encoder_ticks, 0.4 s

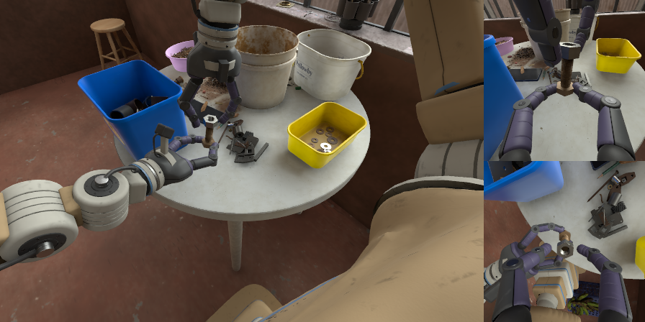R joints 140 35 -117 104 -70 32 -95, 423 -237 163, 8 16 -98, -26 -95 -17, 41, tips 0 -29 146, 0 28 147. L joints 100 -5 -121 87 11 -18 -170, 427 -222 99, 28 -91 -31, -96 -29 -2, 20, tips 0 19 145, 0 -17 145. Torso joints 305. Camera 108 -52 450, 49 -43 -76, -65 -76 0
3636,2447,720,3235,1252,2417,971,41,0,-29,146,0,28,147,3183,1987,668,3041,2169,1847,117,20,0,19,145,0,-17,145,305

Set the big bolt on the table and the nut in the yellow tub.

3627,2449,738,3238,1238,2409,1578,41,0,-29,146,0,29,147,3184,1987,668,3043,2169,1847,118,5,0,-2,136,0,15,128,305
